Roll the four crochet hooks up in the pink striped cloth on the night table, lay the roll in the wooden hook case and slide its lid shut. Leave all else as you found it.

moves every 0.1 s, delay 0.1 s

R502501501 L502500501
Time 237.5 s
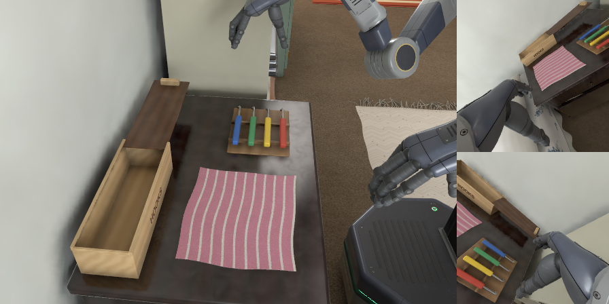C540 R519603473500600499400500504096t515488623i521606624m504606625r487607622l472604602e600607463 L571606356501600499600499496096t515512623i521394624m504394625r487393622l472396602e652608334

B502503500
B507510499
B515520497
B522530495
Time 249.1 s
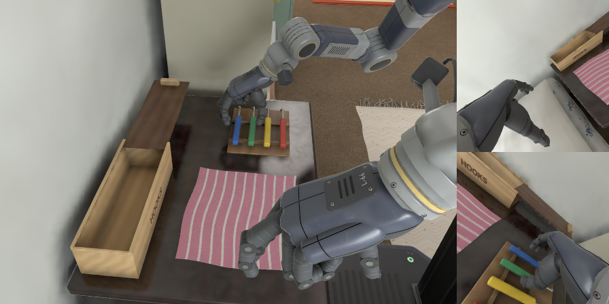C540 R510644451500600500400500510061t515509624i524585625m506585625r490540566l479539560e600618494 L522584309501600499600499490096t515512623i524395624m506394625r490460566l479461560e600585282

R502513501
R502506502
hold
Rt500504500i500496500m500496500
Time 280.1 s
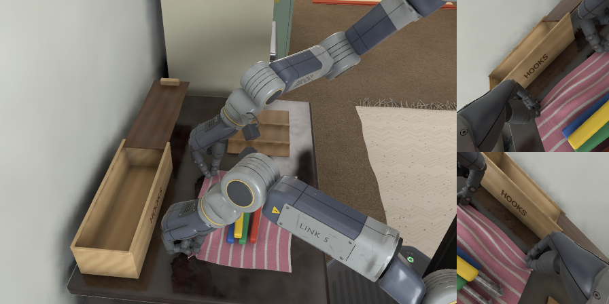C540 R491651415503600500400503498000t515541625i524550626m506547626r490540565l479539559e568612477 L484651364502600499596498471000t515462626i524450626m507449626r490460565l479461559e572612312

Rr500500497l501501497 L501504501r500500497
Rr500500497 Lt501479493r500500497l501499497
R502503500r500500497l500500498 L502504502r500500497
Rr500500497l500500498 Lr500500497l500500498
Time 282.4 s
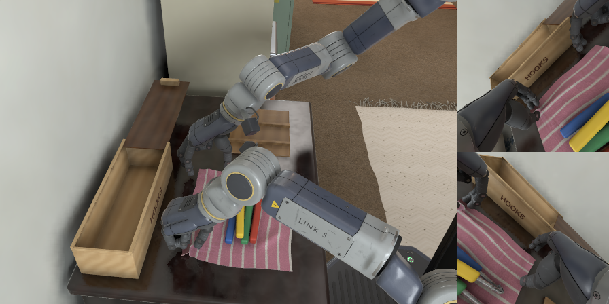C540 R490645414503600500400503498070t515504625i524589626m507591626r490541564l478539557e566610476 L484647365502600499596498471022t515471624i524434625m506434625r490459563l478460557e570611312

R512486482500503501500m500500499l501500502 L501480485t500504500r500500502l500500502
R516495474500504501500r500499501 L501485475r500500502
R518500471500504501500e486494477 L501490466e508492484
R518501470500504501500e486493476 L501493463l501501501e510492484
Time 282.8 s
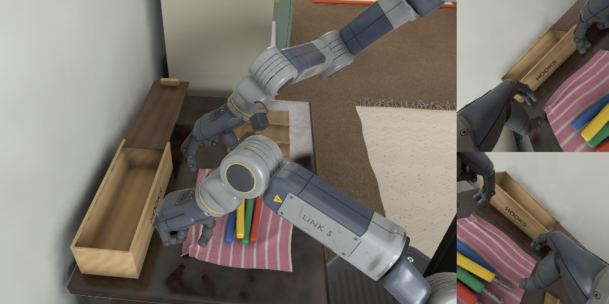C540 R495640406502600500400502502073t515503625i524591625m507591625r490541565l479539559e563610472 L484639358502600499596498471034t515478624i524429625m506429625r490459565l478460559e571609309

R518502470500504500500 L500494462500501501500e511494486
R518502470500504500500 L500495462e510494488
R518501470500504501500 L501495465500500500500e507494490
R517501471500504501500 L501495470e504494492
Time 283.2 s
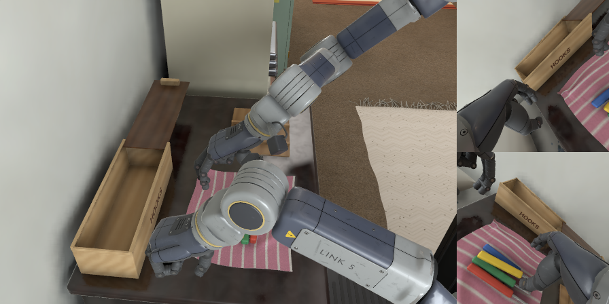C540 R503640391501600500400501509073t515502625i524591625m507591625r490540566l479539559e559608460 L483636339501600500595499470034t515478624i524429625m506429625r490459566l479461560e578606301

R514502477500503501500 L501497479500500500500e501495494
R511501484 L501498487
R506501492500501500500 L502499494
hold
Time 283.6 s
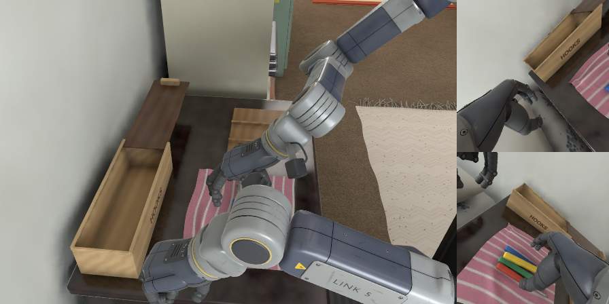C540 R508640381500600500401500513073t515502625i524591625m507591625r490540566l479539559e558607453 L483635331501600500595499470034t515478624i524429625m506429625r490459566l479461560e580605299

hold
R502500502
hold
R502502501
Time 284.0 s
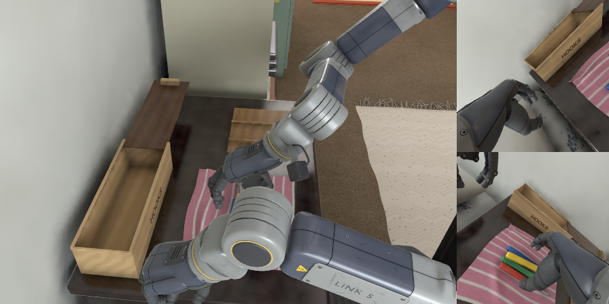C540 R508640381500600500401500513073t515502625i524591625m507591625r490540566l479539559e558607453 L483635331501600500595499470034t515478624i524429625m506429625r490459566l479461560e580605299

R501507501
R501514501
R502518502
R502519502
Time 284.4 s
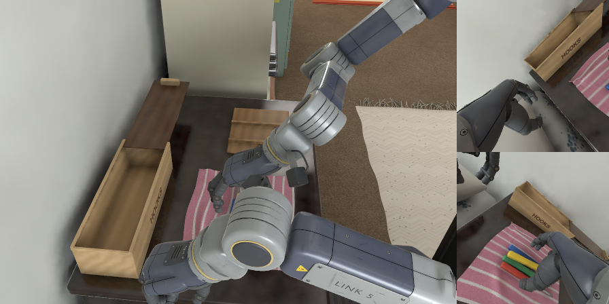C540 R508645381500600500401500513073t515502625i524591625m507591625r490540566l479539559e560609453 L483635331501600500595499470034t515478624i524429625m506429625r490459566l479461560e580605299

R502517502
R502514501
R502509501 L501500501
hold
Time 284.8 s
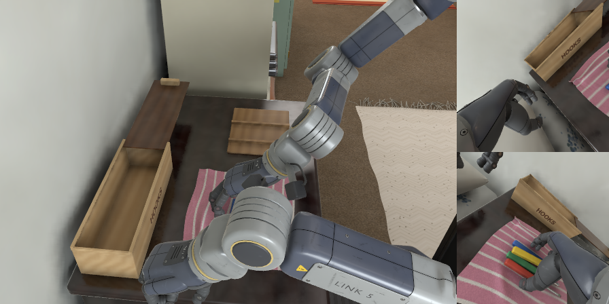C540 R508651381500600500401500513073t515502625i524591625m507591625r490540566l479539559e561611454 L483635331501600500595499470034t515478624i524429625m506429625r490459566l479461560e580605299

hold
Rt500503500i500496500m500496500
Rt500511500i500488500m500488500
Ri500488500m500488500
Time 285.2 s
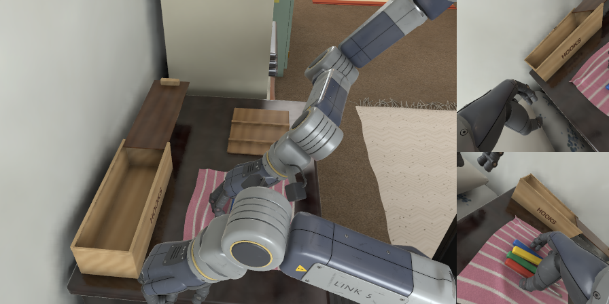C540 R508651381500600500401500513069t515504625i524589625m507589625r490540566l479539559e562611454 L483635331501600500595499470034t515478624i524429625m506429625r490459566l479461560e580605299

Rt500510500i500489500m500488500
Rt500510500i500488500m500488500
Rt500509500i500490500m500490500
Rt500510500i500494500m500495500
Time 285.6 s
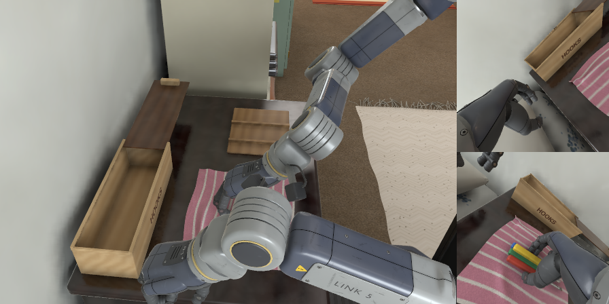C540 R508651381500600500401500513040t515517625i524572626m507572626r490540566l479539559e562611454 L483635331501600500595499470034t515478624i524429625m506429625r490459566l479461560e580605299

Rt500502499i500499499m500500499
Rt500506499i499497499m499498499r500500498l500500499
Rt501511497i499494498m499495498r500500497l500500497
Rt501512498i499494499r500500497l501500497
Rt501514498i499492499m500492498r500500497l501501497
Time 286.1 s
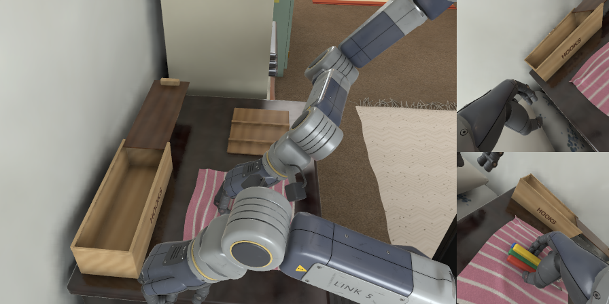C540 R508651381500600500401500513038t515518624i524571625m506572625r490540563l479539557e562611454 L483635331501600500595499470034t515478624i524429625m506429625r490459566l479461560e580605299

Rt501513498r500500497l501501498
Rr500500497l500501498
Rt501514498r500501497l500500498
Rr500501497l500500498
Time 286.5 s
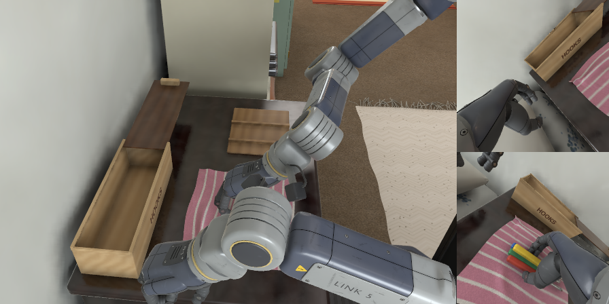C540 R508651381500600500401500513038t515518624i524571626m506571625r490540560l479540554e562611454 L483635331501600500595499470034t515478624i524429625m506429625r490459566l479461560e580605299

Rr500501497l500501498
Rl500501498
Rr500501498
Rr500501499l500501499
Rr500502499
hold
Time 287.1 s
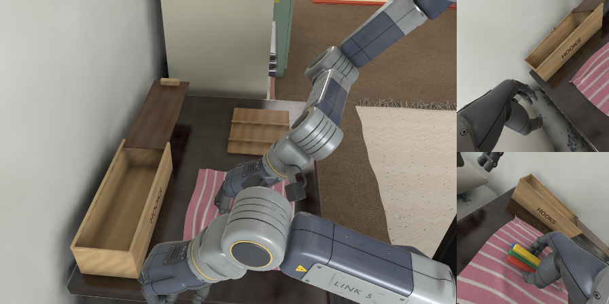C540 R508651381500600500401500513038t515518624i524571626m506571625r490543556l478542551e562611454 L483635331501600500595499470034t515478624i524429625m506429625r490459566l479461560e580605299

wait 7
Rt500514498
hold
Rm500494498
hold
hold
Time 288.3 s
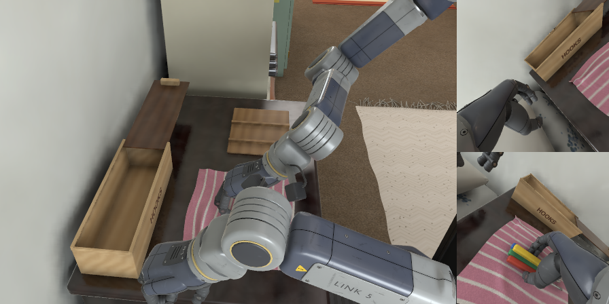C540 R508651381500600500401500513038t514517624i524571626m506571625r490543556l478542551e562611454 L483635331501600500595499470034t515478624i524429625m506429625r490459566l479461560e580605299

hold
hold
Rt501514497
hold
Rt501514498
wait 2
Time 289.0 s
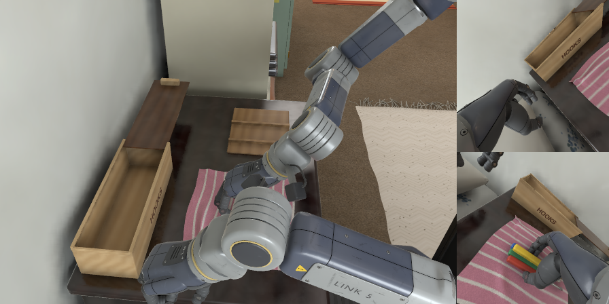C540 R508651381500600500401500513038t514517624i524571626m506571625r490543556l478542551e562611454 L483635331501600500595499470034t515478624i524429625m506429625r490459566l479461560e580605299

Rt502514498
hold
hold
Rt501514498
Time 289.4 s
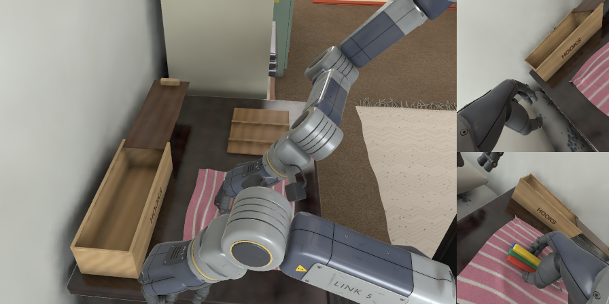C540 R508651381500600500401500513038t515517624i524571626m506571625r490543556l478542551e562611454 L483635331501600500595499470034t515478624i524429625m506429625r490459566l479461560e580605299

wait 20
Rt500514498
hold
hold
R501500502t501514498
R498499502
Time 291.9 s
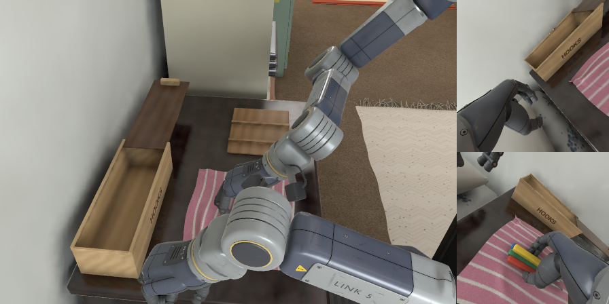C540 R508651381500600500401500513038t514517624i524571626m506571625r490543556l478542551e562611454 L483635331501600500595499470034t515478624i524429625m506429625r490459566l479461560e580605299

R495498502
R494500502
R494502502
R497502502
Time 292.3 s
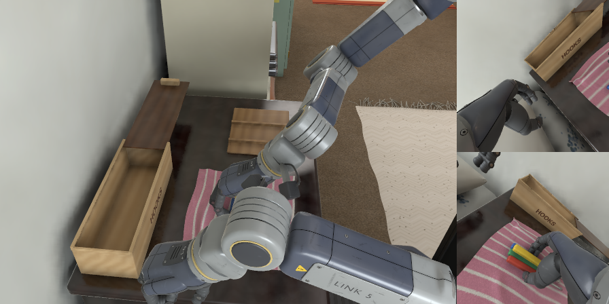C540 R505651381500600500401500513038t514517624i524571626m506571625r490543556l478542551e561610454 L483635331501600500595499470034t515478624i524429625m506429625r490459566l479461560e580605299

hold
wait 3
Rt502514498
hold
hold
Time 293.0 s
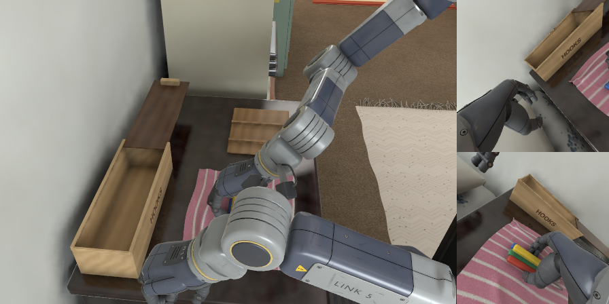C540 R505651381500600500401500513038t515517624i524571626m506571625r490543556l478542551e561610454 L483635331501600500595499470034t515478624i524429625m506429625r490459566l479461560e580605299

Rt501514498
Rt501513498
Rt500506499i500497499m500497499 L502501504
Rt500499500i500501500m500501500 L502501509
R502495502t500498500i500502500m500502500 L502502515
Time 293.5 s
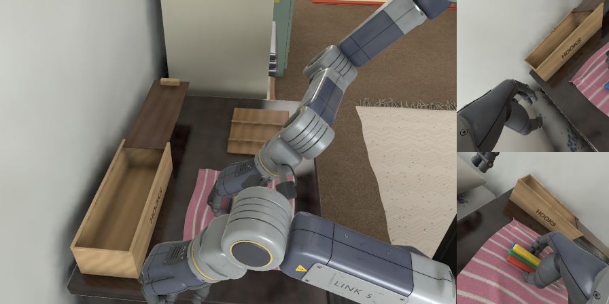C540 R505651381500600500401500513039t515517624i524571625m506571625r490543556l478542551e561610454 L483635331501600500595499470034t515478624i524429625m506429625r490459566l479461560e579605300

R502486502t500502500i500499500m500501500r500499502l500499502 L502504519
R500476503t500508499i500497499m500497499r500497510l501497508e488487495 L502505524
R499469506t501512499i500495499m500495499r500498507l501498506e486485497 L502506529
R494475518500498500500t501514498i499494499m500494499r500500501l501500501e490490507 L503506532
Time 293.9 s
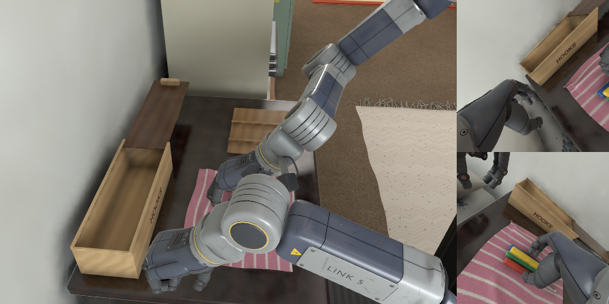C540 R504643382500600500401500513035t515520624i524570625m506571625r490541562l479540556e558607454 L483637340501600500595499470034t515478624i524429625m506429625r490459566l479461560e577607303

R488490533500496500500t500500501i500501500m500500501r500500503l500500502e499498520 L503506533
R484502544500494500500i500504501m500504501r500499503e505503528 L502506532
R483505547500494500500t499494501m500504501l500499503e508504529 L502506531
R484506545500494500500e508502526 L503505528
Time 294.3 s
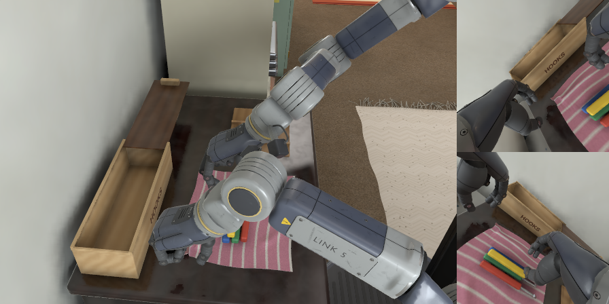C540 R498639397500600500400500507031t515524625i524570625m506570625r490540565l479539559e561609467 L484639353501600500595499470034t515478624i524429625m506429625r490459566l479461560e573609307

R485505542500494500500 L503504523
R488504535500496500500 L502504517
R492503525500497500500 L502503513
R496502515 L502501507
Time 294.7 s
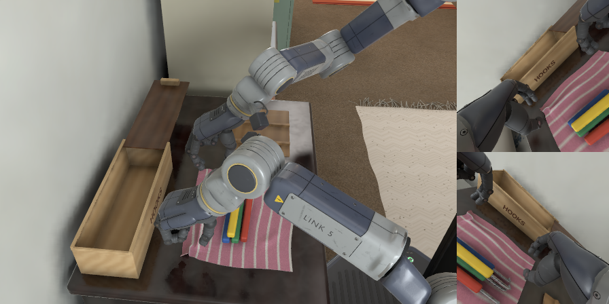C540 R492641413500600500400500499034t515522624i523571626m506571625r490540566l479539559e566610477 L484641362501600500595499470034t515478624i524429625m506429625r490459566l479461560e570610310

L502501503
hold
L501500501
R501501501t500502500i500498500m500499500 Lm500501500
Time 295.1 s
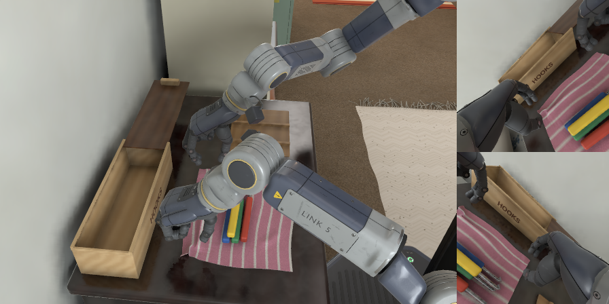C540 R491641415500600500400500498034t515522624i523571626m506571625r490540566l479539559e567610477 L484641364501600500595499470034t515478624i524429625m506429625r490459566l479461560e570610311

R500506501t500504499m500498499 L501505501t500497500i500501500
R499514501t501509499i500496499m500496499r500501498l500501498 L501514501500500499500t500492499i499503500m500503499r500500498l500500498
R499519500t500501500i500499500m500499500r500500501l501500500 L500519501t500497500i500501500m500501500r500501500l500500499e499500501
R500519500500500499500t500498501i500501500l500500501 L500518501500500499500t500494499i500504499m500504499r500500499l500500499
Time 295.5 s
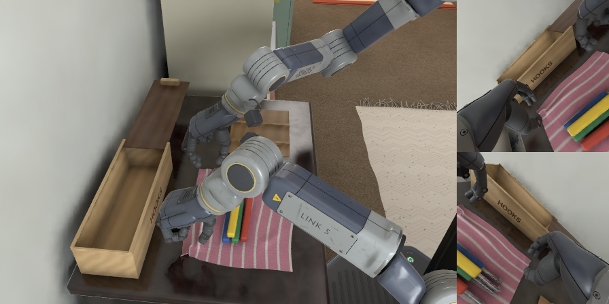C540 R490644415500600500400500499027t515526624i523569625m506569625r490540565l478539559e567611477 L484644364502600500595498470030t515475624i524430625m506430625r490459566l479461559e570611311

R501516501 L501516501t500503500i501500500m500500501r500500501l500500501
R501513501 L502513501t500503501
R502510501t500499500 L502508501t500504501i500499501
L502504501m500499500
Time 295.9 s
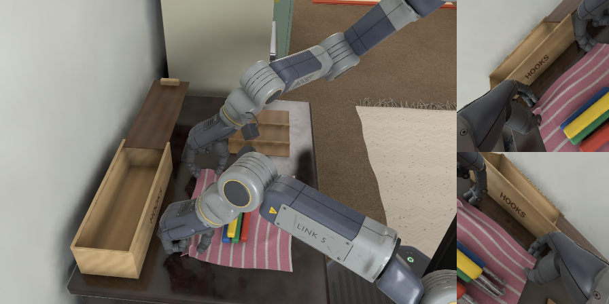C540 R490651415501600500400501499029t515525625i523569625m506569625r490540566l478539560e569613476 L483651364503600500595497470027t515474624i524431625m506432625r490460566l479461559e572612312

hold
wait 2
L502503501m500499500
Rt500505500i500496500m500496500 Lt500494500i500506500m500505500
L502504502
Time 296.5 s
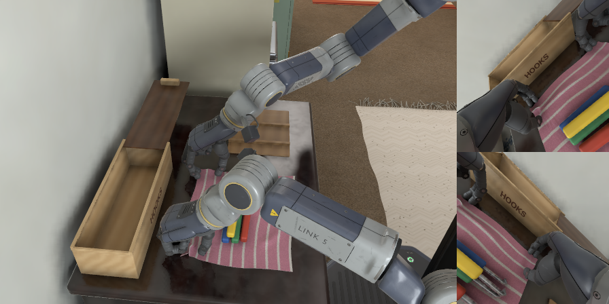C540 R490651415501600500400501499029t515525625i523569625m506569625r490540566l478539560e569613476 L483651364502600500596498470029t515475624i524431626m506431625r490460566l479461559e572612312

Rt500506500i500496500m500495500 Li500506500m500505500
Rt500505500i500496500m500495500 Lt500495500i500507499m500505500
R502504501t500505500i500496500m500495500 Lt500496500i500508499m500505500
Rt500505500i500496500m500495500 Lt500496500m500505500
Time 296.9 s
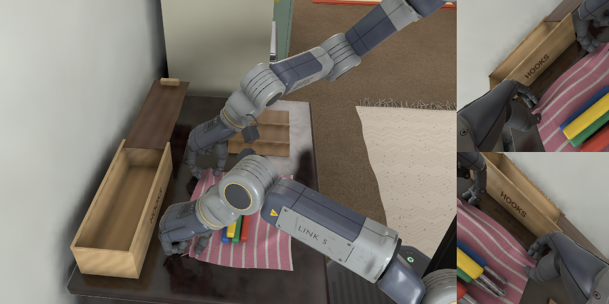C540 R490651414501600500400501499018t515530625i523564625m506563625r490540566l478539560e569613476 L483651364502600501596499471016t515468625i524437626m506438625r490460566l479461559e572612312

Rt500506499i500496500m500495500 L503504501t500495500i499506500m500505500
R501503502t501507499i500495500m500495500 Lt500495500i500505500m500505500
Rt501506499i500495500m500495500 Lt500495500i500505500m500505500
Rt500504500i500495500m500495500 L502505501t500494500i500506500m500505500
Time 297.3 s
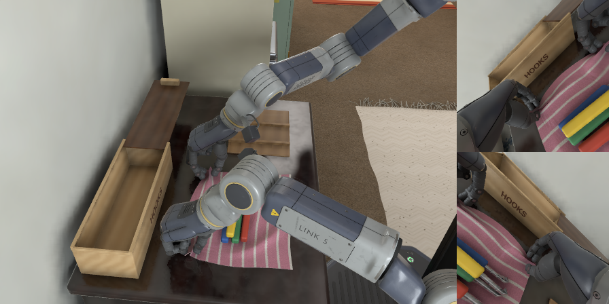C540 R490651414501600500400501498006t515536624i523558625m506556625r490540566l478539560e569613476 L483651364502600500596498470004t515463625i524444626m506445625r490460566l479461559e572612312

R503504501t500504500i500495500m500495500 Lt500494500i499506500m500505500
R503504501i500495500m500495500 Lt500493500i499507499m500505500
Rt500504500i500495500m500495500 Lt500493499i499507498m500506499
Rt500505500i500495500m500495500 L503505501t500493497m500504498
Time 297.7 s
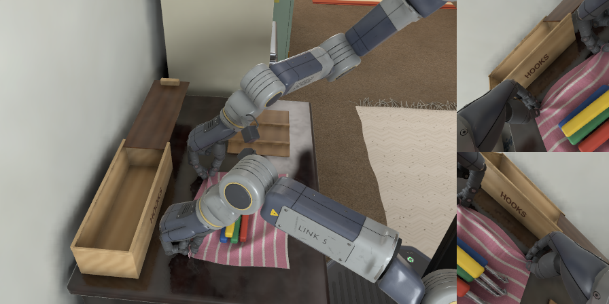C540 R489651414501600500400501499000t515539625i524553626m507552626r490540566l478539560e569613476 L483651364502600500596498470000t515460626i524448626m506448626r490460566l479461559e572612312

Rt500507500i500495499m500499500 Lt501487495i498507497m499507496r500500498l500500498
Rt500508498i499496499m499496498r500500499 Lt501481493i497509496m499509495r500500497l501500497
Rt501514495i498494498m499492496r500500497l501500498 Lr500500497
Rt501519493i497491497m499489495 Li497509497r500500497l501499497
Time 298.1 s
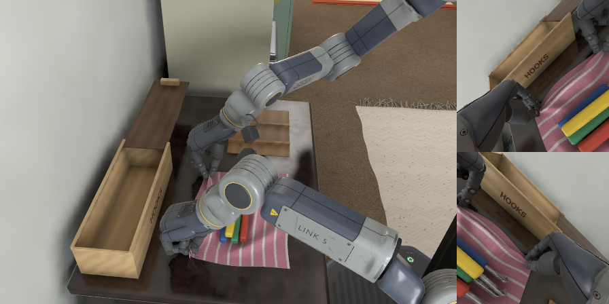C540 R489651414501600500400501499000t515539626i524550626m507551626r490540566l478539560e569613476 L483651364502600500595498470000t515460625i524450625m507448626r490460564l479461558e572612312

Rr500500497l501500497 Lr500500497
R503504501r500500497 Lr500500497l500500498
Rr500500497l501500497 L503504502r500500497l500500498
Rr500500497 Ll500500498
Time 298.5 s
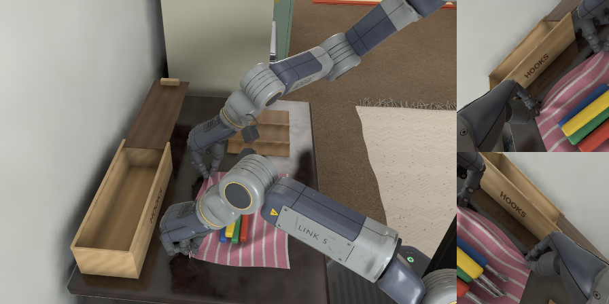C540 R489651414501600500400501499000t516539626i524549625m509550626r491540562l479539556e569613476 L483651364502600500596498470000t515460625i524450626m507448626r490460560l479460554e572612312

R503504500r500500497l500500498 L503505503r500499497l500499498
Rr500500497l500500498
R502504500l500500498 Ll500499499
R502505500r499501498l500501498 Lr499499499l500499499
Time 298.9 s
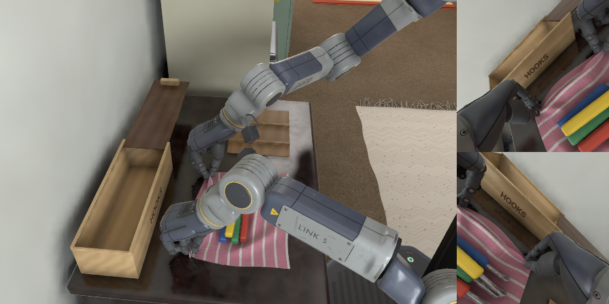C540 R489651414501600500400501499000t516539626i524549625m509550626r491540558l479539553e569613476 L483651364502600500596498471000t515460625i524450626m507448626r490459557l479459552e572612312

hold
Rl500501499 L502505503r500499499
R502505500r500502499l500501499 Lr500498499
L503505503
Rl500501499
Rr500502499
hold
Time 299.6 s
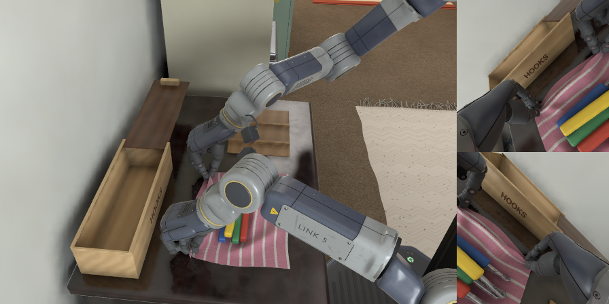C540 R489651414501600500400501499000t516539626i524549625m509550626r490542556l478542551e568613475 L483651364502600500596498471000t515460626i524451625m507448626r490457556l478459551e572612312

R503503500 L503503502
R507497500499500501500 L507496502500500501500
R511490500499500503500 L511489501501500504500
R515483500500500506500 L515482499501500506500
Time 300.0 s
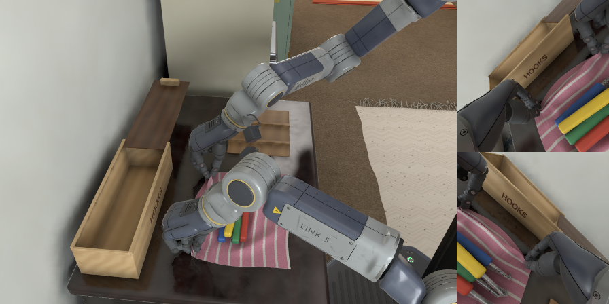C540 R491650414500600499400500499000t516539626i524549625m509550626r490543556l478542551e569613476 L485650364501600500596499471000t515460626i524451625m507448626r490457556l478459551e573613312

R518481499500500507500 L519481498502500507500
R521486499500500507500 L522484498502500508500
R524491498500500508500 L525490497502500508500e533511502
R526496498500500509500 L527496497502501509500
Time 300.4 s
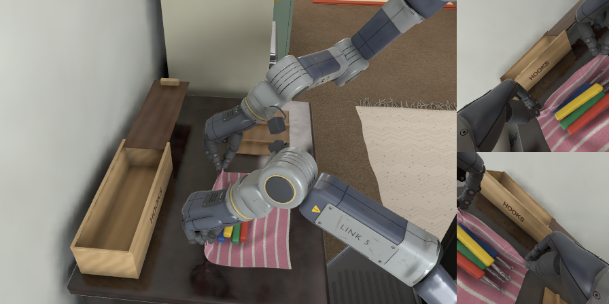C540 R499642412487599499401487499000t516539626i524549625m509550626r490544556l478542551e577618477 L494642363488599504595512471000t515460626i524451625m507448626r490457556l478459551e588619313

R527500499500500510500e522511499 L527500497503501510500
R525505499500500511500e525511498 L525503497503500509500e545504506
R523508500500500510500t501520493e527511496 L522507496503499509500e537495493
R519511501501500508500e524509496 L518510496502500508500e527488481
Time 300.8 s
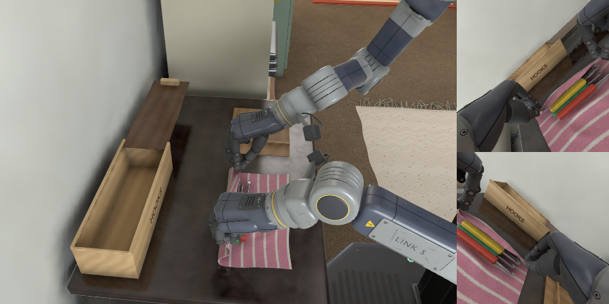C540 R509643411472596499404472499000t516539626i524549625m509550626r490544556l478542551e593624476 L503642362473596508592528472000t515461626i524451625m507448626r490457556l478459551e609622317

R515510502501500506500e516505498 L515510499502500506500e517485478
R509506502500499504500 L510508501
hold
R502503503500500500500
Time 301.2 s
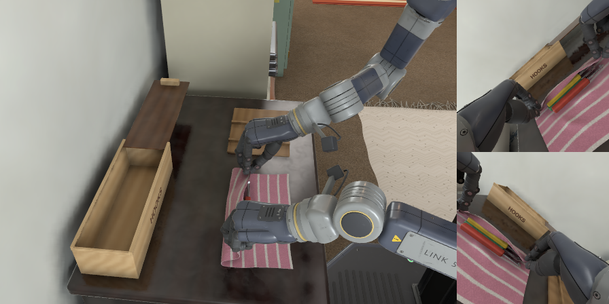C540 R512645411466594499406466499000t516538626i524549625m509550626r490544556l478542551e599626477 L506645361468594510590534472000t515461626i524451625m507448626r490457556l478459551e615618312

hold
hold
R504501503
hold
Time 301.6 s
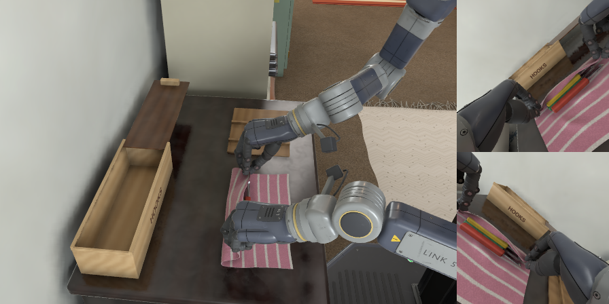C540 R511645411466594499406466499000t516538626i524549625m509550626r490544556l478542551e599626476 L506645361468594510590533472000t515461626i524451625m507448626r490457556l478459551e615618312

L503501501
hold
hold
R503502503
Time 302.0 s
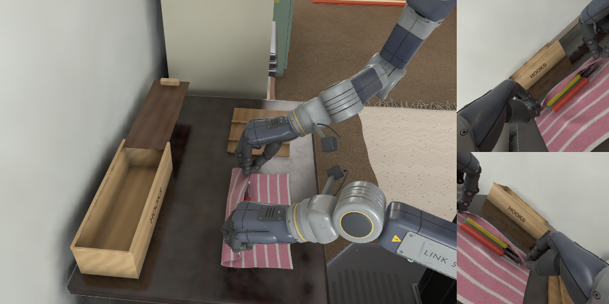C540 R512645411466594499406466499000t516538626i524549625m509550626r490544556l478542551e599626476 L506645361468594510590533472000t515461626i524451625m507448626r490457556l478459551e615618312

R506504503500500502500 L505503501500500502500e497492486
R509506503500500504500 L508505500501500504500e499484477
R509505502500500505500 L509506500502500505500e499482476
R508505502500500505500e504501498 L509506500501500504500e498484479
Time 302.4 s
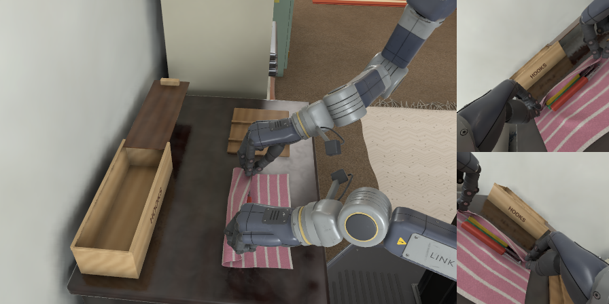C540 R513646411463593499407463499000t516538626i524549625m509550626r490544556l478542551e601626477 L508646361464593511589537473000t515461626i524451625m507448626r490457556l478459551e616615307

R506504502e504502495 L507504501501501502500e495489486
Re502503492 Le494495492
L502502501500500500500
hold
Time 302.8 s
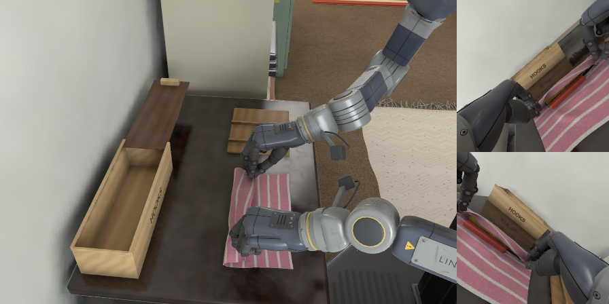C540 R514647411460592499408460499000t516538626i524549625m509550626r490544556l478542551e602626479 L509647361462592512588540473000t515461626i524451625m507448626r490457556l478459551e617611303

hold
R503500503
hold
Rt501518494i498494498m497492496r499499501l500500501 Lt501483494i498507497m499508496r500500501
Rt500508496i499501499m498500497r500498504l501498502 Lt501493497i500497500m499501498r500501502l500501501
Rt500498498i500509501m498509499r500498507l501498505 Lt500503498i500491500m499493499r500501505l501502506
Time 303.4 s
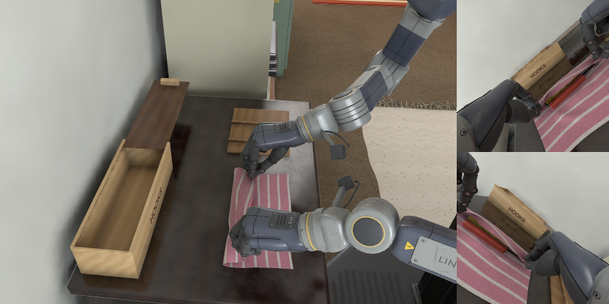C540 R514647411460592499408460499000t515538626i524549625m507550626r490543556l478542551e602626479 L509647361462592512588540473000t515460626i525450625m507448626r490457556l478459551e617611303

Rt500494499i501512501m499512500r500498508l501498507 Lt500507499i500488501m499491499r500502505l500502505
Rt500493500i500514500m500511501l500499506 Lt500509500i499490500m500491500r500501504l500501503
Rt500495500i500508499m500505500r500499503 Li499495500m500496501l500500502
Ri500503499m500501500r500500502 Lt500502500i499499499r500500502
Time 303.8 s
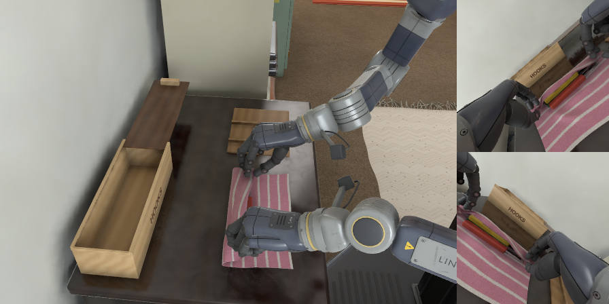C540 R514647411460592499408460499011t515534625i524558626m506561626r490540564l479539558e602626479 L509647361462592512588540473011t515466624i524439626m506439625r490459562l478461556e617611303

Li500501500r500500502l501500502
R505497502 L504496501r500500502e492494491
R508489502 L507489500r500500502l501500502e491487484
R511485503500500499500t500492500i500509500m500508500 L510485500499500499500t500508500i500492500m500492500e489482479
